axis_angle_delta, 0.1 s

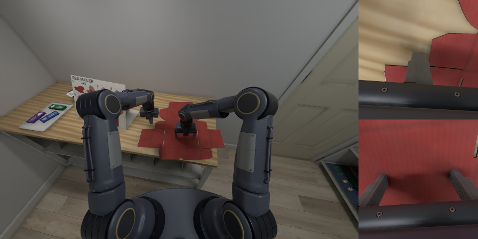R 476 -39 15, 0 0 -100, -1 -100 0, 100. L 583 191 35, 0 5 -100, -1 -100 -5, 0. Base. Head 0 49. Camera 51 0 668, 66 0 -75, 0 -100 0

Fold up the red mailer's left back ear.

right position: 0.0 -0.1 -0.9; gripper: 10.0
left position: 0.0 0.0 0.0; rotation: -0.13 -0.99 0.03 0.2
base: 0.0 0.0 0.0
